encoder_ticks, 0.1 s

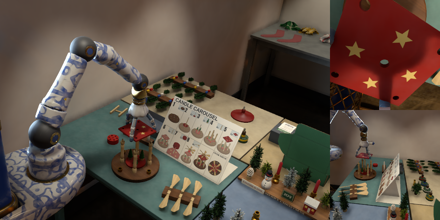R joints -8 31 -18 104 13 47 81, 519 -45 965, 1 0 -100, -12 -99 0, 139, tips 0 -71 148, 71 40 147, -69 39 147. Torso joints 580. Base. Camera -565 -992 1937, 69 51 -51, 63 -77 9
1957,2403,1848,3226,2191,2579,2967,139,0,-71,148,71,40,147,-69,39,147,580,0,0,2048

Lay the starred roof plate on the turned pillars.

1961,2413,1852,3234,2197,2558,2962,123,0,-66,149,53,36,152,-49,33,152,581,0,0,2048
